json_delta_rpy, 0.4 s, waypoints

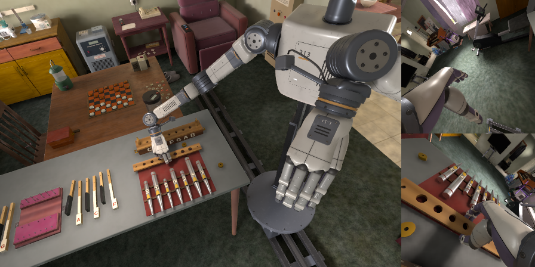R 406 -540 833, -1 0 -100, 58 82 0, 39, tips 15 19 124, 24 73 126, 6 73 125, -10 41 58, -21 40 53. L 573 88 1416, 0 0 -100, -100 0 0, 96, tips 15 12 123, 21 -106 124, 4 -106 125, -13 -107 122, -28 -104 102. Base. Camera 852 112 1816, -50 -45 -74, -58 81 -10

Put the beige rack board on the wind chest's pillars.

{"right": {"position": {"x": 0.9, "y": 0.3, "z": 61.5}, "rotation": {"roll": 0.0, "pitch": -0.1, "yaw": 0.0}, "grip": 0.26, "thumb": {"thumb_x": 1.0, "thumb_y": 19.2, "thumb_z": -4.0}, "index": {"index_x": -0.6, "index_y": -10.2, "index_z": -2.0}, "middle": {"middle_x": -0.9, "middle_y": -9.1, "middle_z": -2.7}, "ring": {"ring_x": 0.0, "ring_y": 2.4, "ring_z": -2.1}, "little": {"little_x": 0.2, "little_y": 0.7, "little_z": -0.8}}, "left": {"position": {"x": -0.5, "y": 0.3, "z": 0.3}}}
